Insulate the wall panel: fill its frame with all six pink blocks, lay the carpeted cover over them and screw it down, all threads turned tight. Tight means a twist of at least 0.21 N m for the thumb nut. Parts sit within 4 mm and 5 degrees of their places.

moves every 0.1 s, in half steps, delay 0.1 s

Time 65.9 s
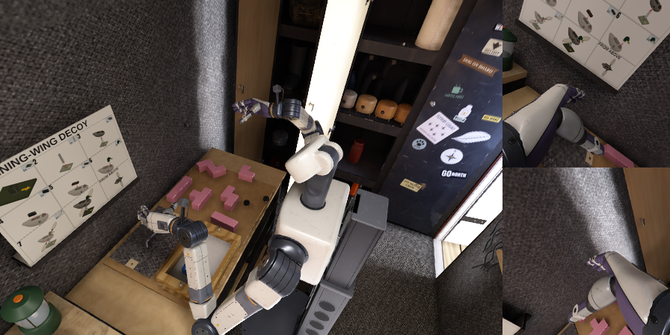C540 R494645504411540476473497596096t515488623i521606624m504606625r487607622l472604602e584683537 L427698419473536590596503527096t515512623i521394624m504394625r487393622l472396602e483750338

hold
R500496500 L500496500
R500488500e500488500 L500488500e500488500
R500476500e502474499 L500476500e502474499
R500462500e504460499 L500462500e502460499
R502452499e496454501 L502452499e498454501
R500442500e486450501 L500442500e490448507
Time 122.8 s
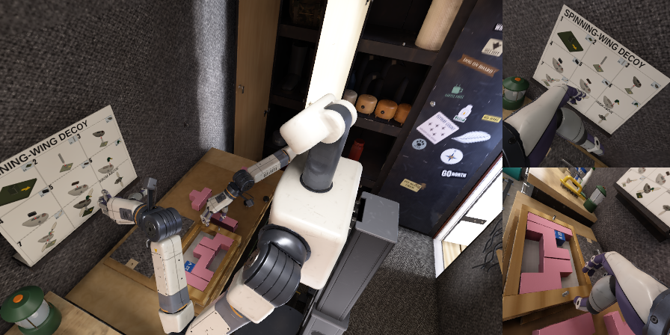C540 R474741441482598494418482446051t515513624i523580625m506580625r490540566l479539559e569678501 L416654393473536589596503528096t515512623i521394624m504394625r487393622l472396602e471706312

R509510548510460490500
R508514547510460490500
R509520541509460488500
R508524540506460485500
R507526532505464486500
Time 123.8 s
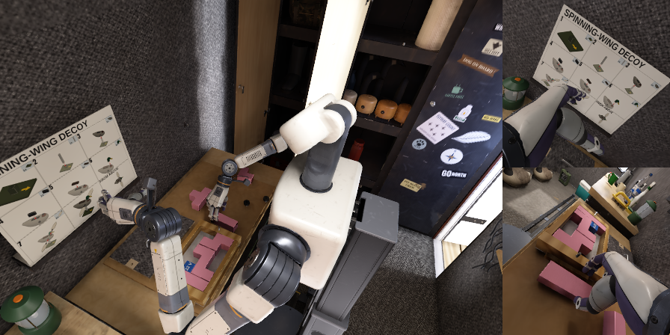C540 R478750458500600499455499411051t515513624i523580625m506580625r490540566l479539559e557669505 L416654393473536589596503528096t515512623i521394624m504394625r487393622l472396602e471706312

hold
hold
R499502498
R498506501
R498510501
R500512500
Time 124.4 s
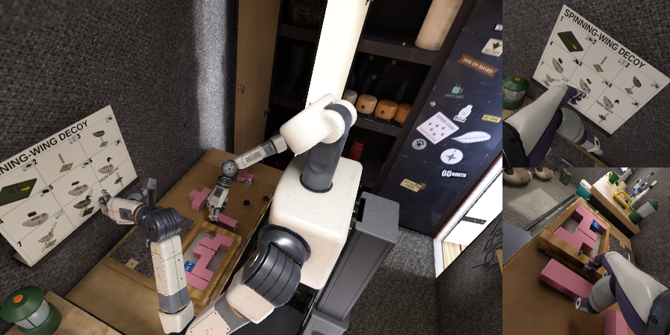C540 R478751459500600500455500411051t515513624i523580625m506580625r490540566l479539559e557670505 L416654393473536590596503527096t515512623i521394624m504394625r487393622l472396602e471706312

R500512500
R500514500501500502500
R500514500
R500514500
R500512500
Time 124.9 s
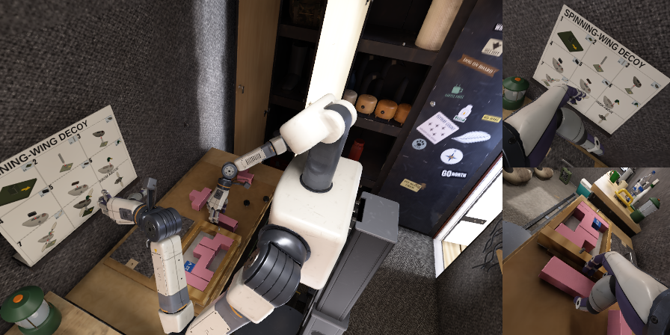C540 R478754458500600500455500411051t515513624i523580625m506580625r490540566l479539559e557671504 L416654393473536589596503527096t515512623i521394624m504394625r487393622l472396602e471706312

R500510500
hold
hold
hold
Rt500505500i500495500m500495500
R500502500502500499500
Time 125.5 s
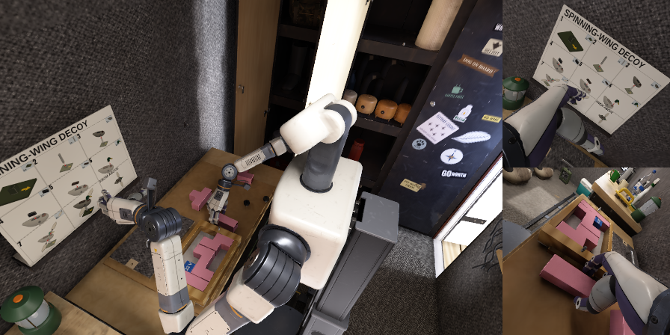C540 R478756459500600500455500411051t515514624i523580625m506580625r490540566l479539559e556672504 L416654393473536590596503527096t515512623i521394624m504394625r487393622l472396602e471706312

Rt500505500i500495500m500495500
Rt500504500i500495500m500495500
Rt500504500i500495500m500495500
Ri500495500m500495500
Rt500502500i500499500m500499500
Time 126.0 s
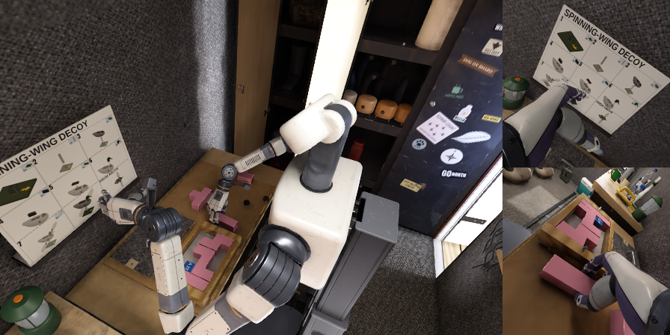C540 R478756458500600501455501411038t515519624i523572626m506572626r490540566l479539559e556672503 L416654393473536590596503527096t515512623i521394624m504394625r487393622l472396602e471706312

Rt500508499i500497499m500497499r500500499l500500499
R500500500t501514497i500494498m500495498r500500497l501500497
R500488500t501516497i499493499m500493498
R500468500498502501500t501516497i499491499m500492498r500500497l501501497
R500446500498506501500r500500497e511470514
R502434496498514501500i499491498r500500497l500500498e518462517
R501434492500524500500r500500497l500500498
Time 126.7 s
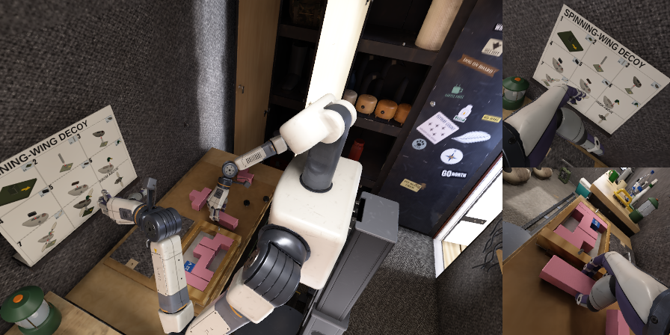C540 R478751458500600500453500412035t515521624i524571626m507571625r490540562l479540556e557669505 L416654393473536590596503527096t515512623i521394624m504394625r487393622l472396602e471706312

R503444485499534498500
R503456478499538498500t502516497r500501497l500501498
R504466469499540498500
R505474464500542500500
R504482456500542500500r499501499l500501498
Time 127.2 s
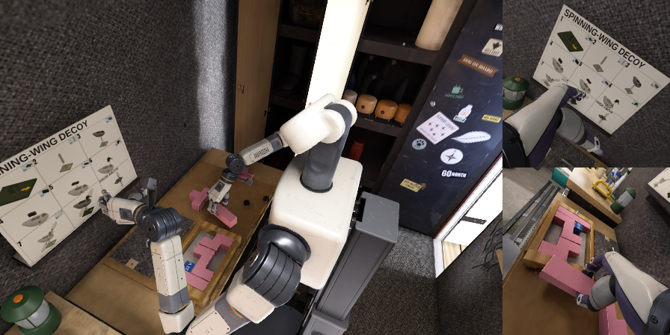C540 R479738455500600500432500427035t515520624i523571626m507571625r490541558l479541553e563662508 L416654393473536590596503527096t515512623i521394624m504394625r487393622l472396602e472706312

R506488452500542500500
R506494452500542500500
R505498454500542500500r500501499
R505500454498542501500
R505500454500542500500
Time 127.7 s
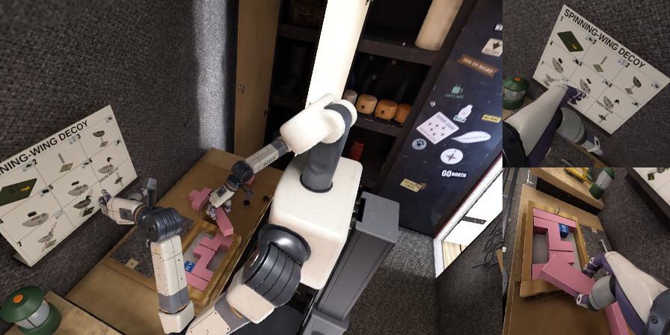C540 R480735444500600500411500454035t515520624i523571626m507571625r490542556l478542551e564668506 L416654393473536590596503527096t515512623i521394624m504394625r487393622l472396602e471706312

R505500454500542500500
R503500452500542500500e478558469
R503500452500542500500e475560464
R505500451500542500500e471564456
R506504452500542500500e471568449
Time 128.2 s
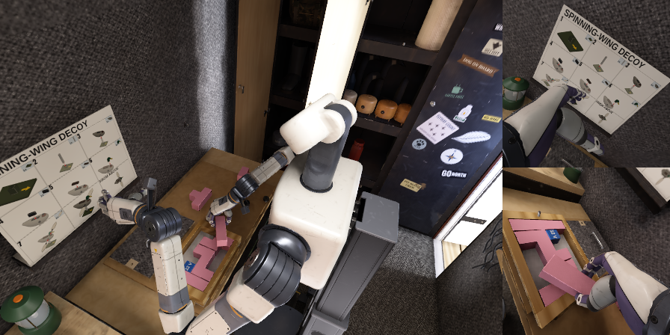C540 R481735432500600500401500487035t515520624i523571626m507571625r490542556l478542551e561681499 L416654393473536589596503527096t515512623i521394624m504394625r487393622l472396602e471706312

R506506452500542500500
R506508455500542500500
R505510454500542500500
R506514455502542499500
R506518455502536499500
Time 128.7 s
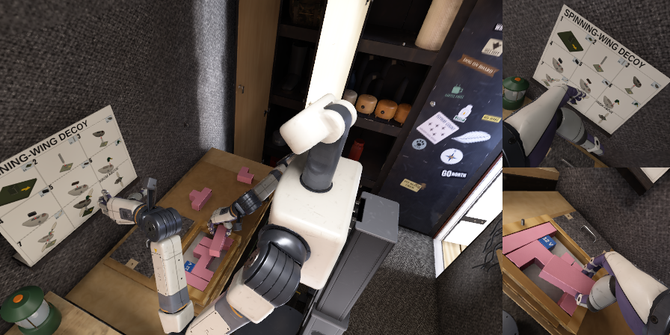C540 R483737421500600499403500523035t515520624i523571626m507571625r490542556l478542551e554697485 L416654393473536589596503528096t515512623i521394624m504394625r487393622l472396602e471706312

R506522458500524500500
R503524465501512502500
R502522473
R502516483e493506488
hold
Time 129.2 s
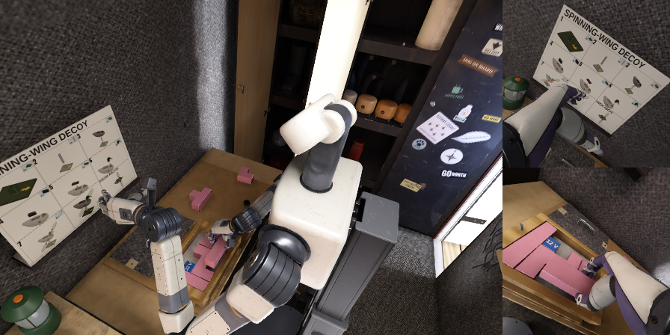C540 R484742412499600500409499540035t515520624i523571626m507571625r490542556l478542551e551707472 L416654393473536590596503527096t515512623i521394624m504394625r487393622l472396602e471706312

hold
hold
R501502502
R501506502
R504508502500500503500
R504512502
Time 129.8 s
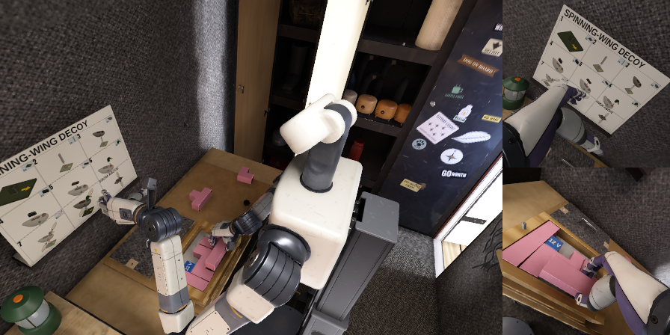C540 R484743411499600500408499540035t515520624i523571626m507571625r490542556l478542551e551707472 L416654393473536590596503527096t515512623i521394624m504394625r487393622l472396602e471706312

R503512500
R500512500
R500512500
R502512499
R502512499
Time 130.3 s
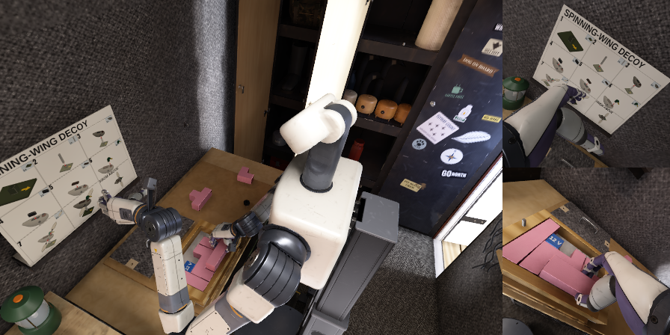C540 R485746411498600500408498540035t515520624i523571626m507571625r490542556l478542551e553707472 L416654393473536589596503527096t515512623i521394624m504394625r487393622l472396602e471706312

R500512500
R500512500
R500512500
R500512500
R500512500
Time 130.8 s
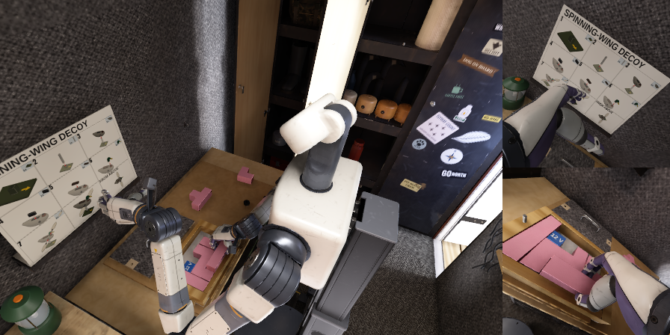C540 R485749411498600500408498540035t515520624i523571626m507571625r490542556l478542551e554708472 L416654393473536589596503527096t515512623i521394624m504394625r487393622l472396602e471706312

R500512500
R500510500
hold
hold
hold
Re525514483
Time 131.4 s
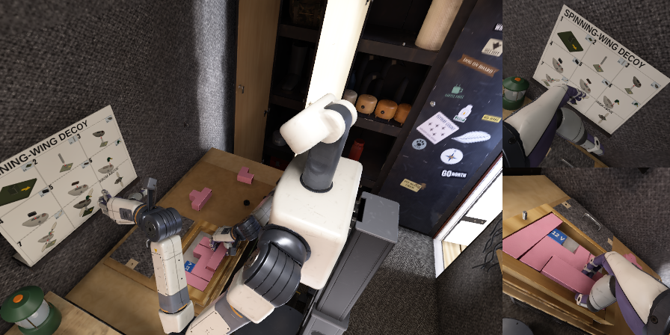C540 R485751411498600500408498540035t515520624i523571626m507571625r490542556l478542551e554708471 L416654393473536590596503527096t515512623i521394624m504394625r487393622l472396602e471706312

Re552526463
Re569534445
Re571534435
Re570530431
Re568526425
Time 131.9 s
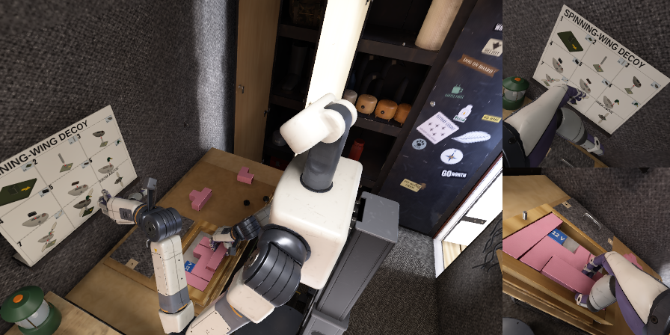C540 R485751411498600500408499540035t515520624i523571626m507571625r490542556l478542551e565713463 L416654393473536590596503527096t515512623i521394624m504394625r487393622l472396602e472706312

Re565522420
R500500500501500502500e560518414
Re558514408
Re554508403
Re548502398
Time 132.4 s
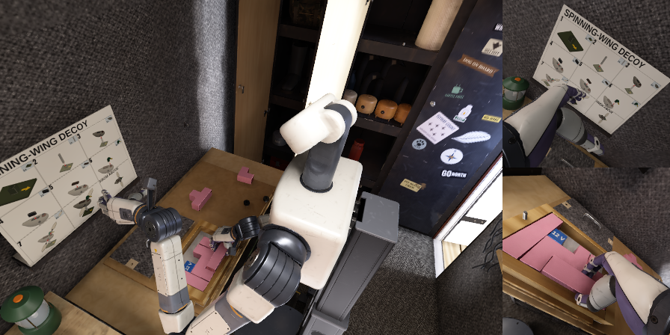C540 R485751411498600500408499540035t515520624i523571626m507571625r490542556l478542551e579718443 L416654393473536590596503527096t515512623i521394624m504394625r487393622l472396602e471706312

Re542496394
Rt501511498i500495499m499495498e532492407
R501500502t500502500i500499500m500499500
Rt500498500i500501500m500501500e504498495
R500498503t500496500i500503500m500503500e496502521
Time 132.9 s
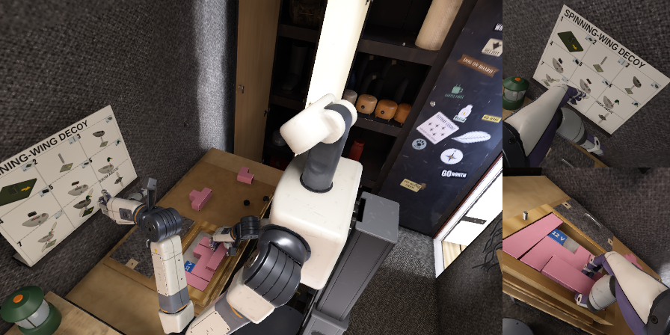C540 R485751411498600500408498540036t516520624i524571626m506572625r490542556l478542551e588718422 L416654393473536590596503527096t515512623i521394624m504394625r487393622l472396602e471706312

R500492503500498500500t500494500i500507500m500507500r500500501l500500501e494504525
R501474504500496503500t500486500i500515500m500515500r500500503l500499504e497502522
R505462514500488507500t500490500i500512500m500512500r500499503l501497504e508498537
R513466546503478513500t500495500r500498507l500499504e533486578
R520482578505470519500m500501500l500500502e554470623
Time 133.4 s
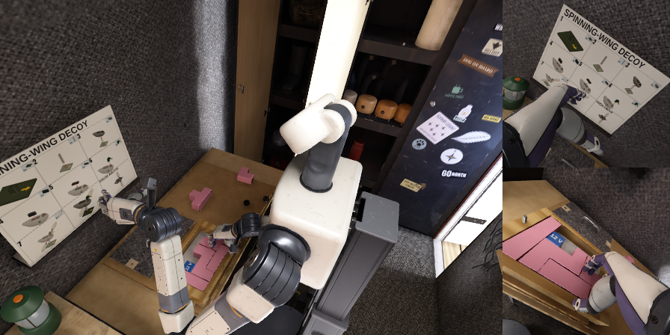C540 R485747412496600500407496537063t515507625i524585626m507585626r490542559l478540554e588718427 L416654393473536590596503527096t515512623i521394624m504394625r487393622l472396602e471706312

R524492597506464521500r500500504l500500502
R526498599509462518500r500500502
R524498597512462516500r500500502l500500502
R523500596515462513500
R523500596517464509500l501500502
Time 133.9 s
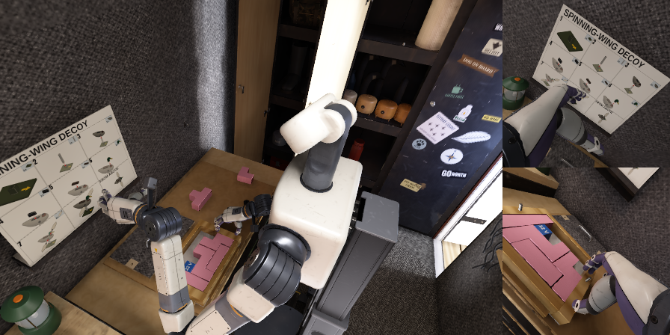C540 R490744434481598503402481508064t515507625i524587626m507586626r490540565l478540557e601706460 L416654393473536590596503527096t515512623i521394624m504394625r487393622l472396602e471706312

R524502597519464505500i500499500
R523500599521464501500
R523502599522462499500l500499501
R520500598522462496500
R521502593520464493500
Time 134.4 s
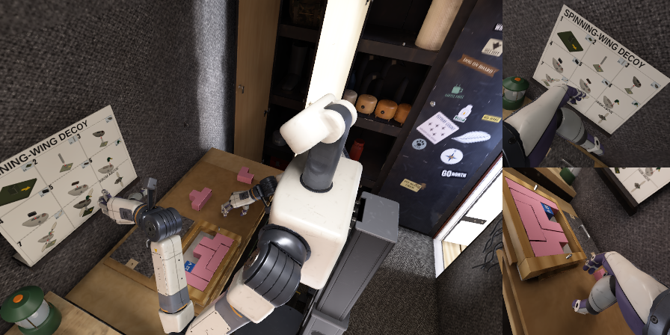C540 R495744457474596512406478475064t515507625i524586626m507586626r490540566l479539559e603679489 L416654393473536590596503527096t515512623i521394624m504394625r487393622l472396602e471706312

R519500584515468491500
R517500578513472490500
R514500567511476491500
R513500556508480491500
R511500547507482492500
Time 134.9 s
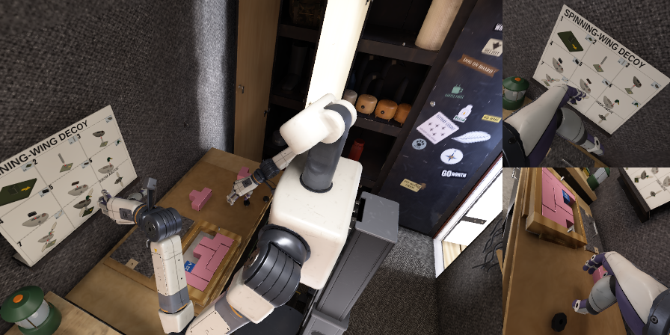C540 R499744477477596518415489449064t515507625i524586626m507586626r490540566l478539560e594654504 L416654393473536589596503528096t515512623i521394624m504394625r487393622l472396602e471706312

R509500544507484492500
R509500541505484491500
R511500547504482489500
R511500557504478489500
R513500563503474488500
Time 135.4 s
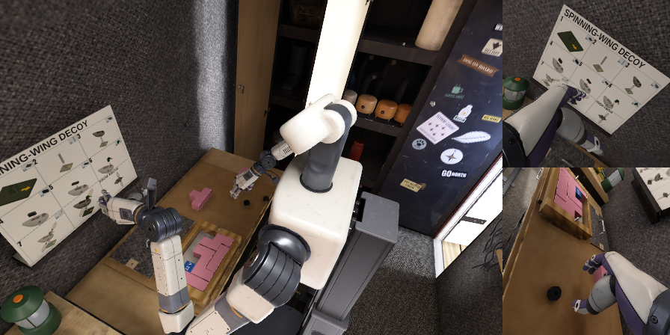C540 R502744489481596520422498437064t515507625i524586626m507586626r490540566l478539560e591647507 L416654393473536590596503527096t515512623i521394624m504394625r487393622l472396602e471706312

R513500573500470487500
R516500586498466484500
R517500598494462482500
R520498601493462480500
R520504601488462481500
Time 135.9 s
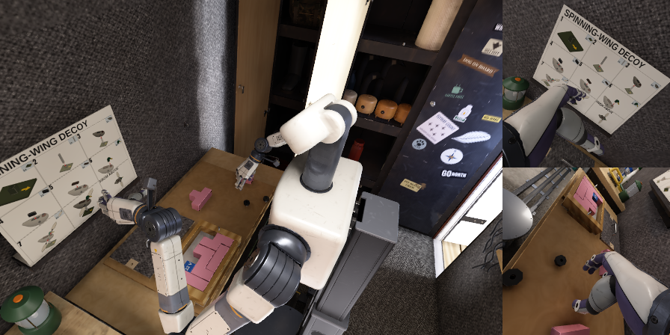C540 R506744507488598516441506419064t515507625i524586626m507586626r490540566l478539560e589650507 L416654393473536590596503527096t515512623i521394624m504394625r487393622l472396602e471706312

R520510601487464483500e432574497
R517518588483468485500
R516526566486476485500
R510526543491484489500
R507524525
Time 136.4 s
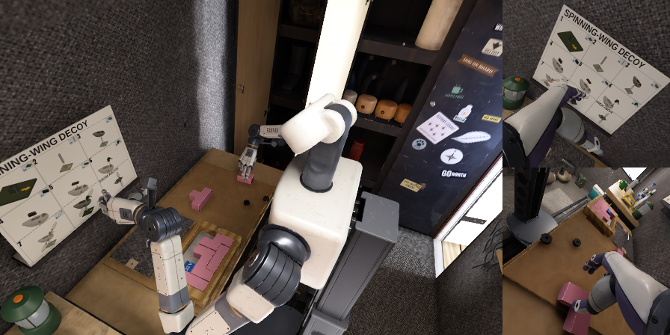C540 R511747529497600501466500406064t515507625i524586626m507586626r490540566l478539560e573665506 L416654393473536589596503528096t515512623i521394624m504394625r487393622l472396602e471706312

R504516512500496497500
R502510506
hold
hold
hold
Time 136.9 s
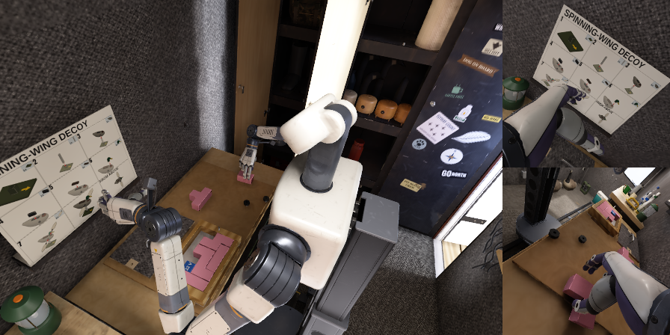C540 R512751532500600500470500405064t515507625i524586626m507586626r490540566l478539560e566669505 L416654393473536590596503527096t515512623i521394624m504394625r487393622l472396602e471706312

R499512498500502500500t500504500i500496500m500495500
R500524500
R499528498500502500500t500504500i500496500m500495500
R500522500t499504500i500496500m500494500
R500512500t499504500i500496500m500494500
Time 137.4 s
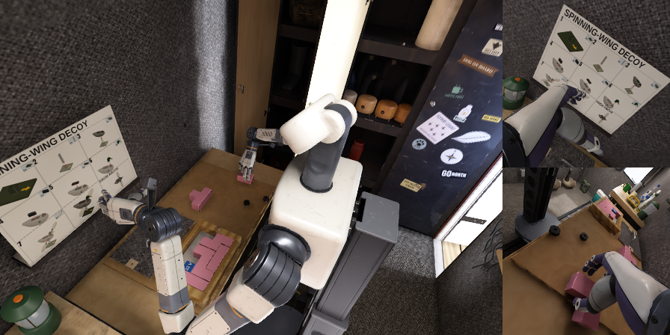C540 R511755532500600500469500405055t516511625i524582626m507581626r490540566l478539560e564671504 L416654393473536589596503527096t515512623i521394624m504394625r487393622l472396602e471706312

R502508499t500504500i500495500m500494500
Rt500504500i500495500m500494500
Rt500504500i500494500m500494500
Rt500504500i500494500m500494500
Rt500505500i500494500m500494500
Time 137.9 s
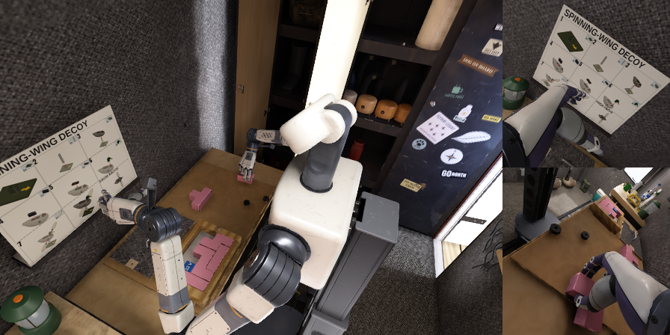C540 R511756532500600500469500405040t515517625i524573626m506571626r490540566l478539560e563672504 L416654393473536590596503527096t515512623i521394624m504394625r487393622l472396602e471706312

Rt500500499i500493500m500499500
Ri500493500m500500499
Rt500508499i500497499m500495498
Rt501516498i499496498m500492498r500500497l501501498
Rt502521497i499494498m499491498
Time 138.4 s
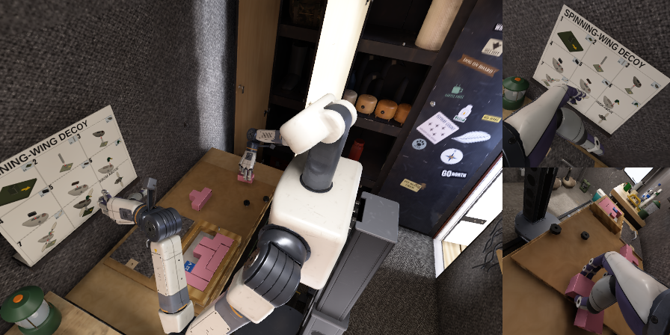C540 R511756532500600500469500405037t515517624i524568626m507569625r490540566l478539560e563672504 L416654393473536590596503527096t515512623i521394624m504394625r487393622l472396602e471706312

R498488501t502519497i499493498m499491497r500500497l501500497
R498468501i499492498r500500497l501500497
R498438501r500500497
R499408498500502500500r500500497l500500498
R492400483501512502500t501518497r500500497l500500498
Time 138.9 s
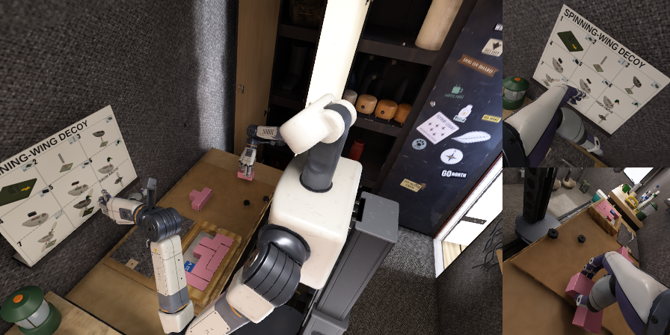C540 R511748532500600500469500405035t515518624i524569626m506569626r490540561l479540555e566669505 L416654393473536590596503527096t515512623i521394624m504394625r487393622l472396602e471706312

R478412459500526500500
R466442430498538501500r500501497l500501498
R455472411498542501500
R450492402498542501500e538464501
R446500400498542501500r499501499l500501499
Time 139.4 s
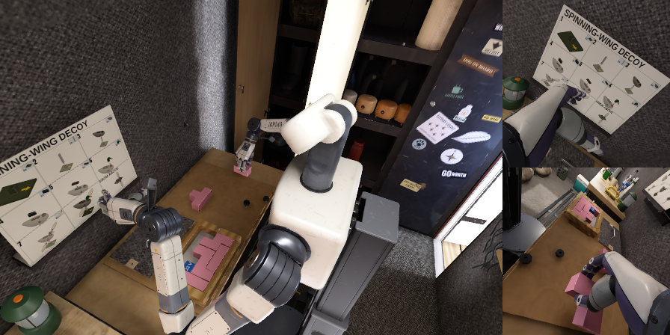C540 R504733518500600501446501416035t515518625i524569626m506569626r490541557l479540552e581657507 L416654393473536590596503527096t515512623i521394624m504394625r487393622l472396602e471706312

R447500402498544501500
R449502401498544501500
R449502401500544500500t500518497r500502499l500501499
R449500401500544500500
R448498399498542501500
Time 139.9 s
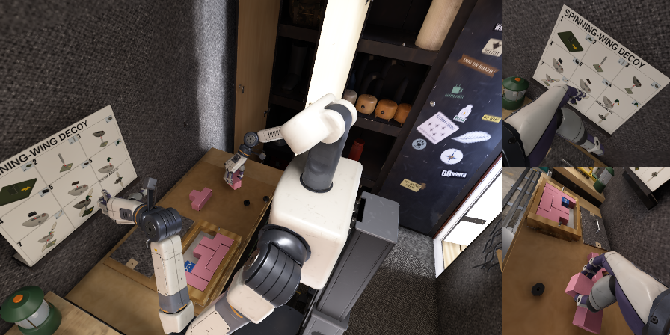C540 R492733495501600501420501440035t515518625i524569626m506569626r490543556l478542551e584654507 L416654393473536589596503528096t515512623i521394624m504394625r487393622l472396602e471706312

R448498399498542501500
R448500399498542501500
R449500401500544500500
R448500403500544500500
R446500403501546502500
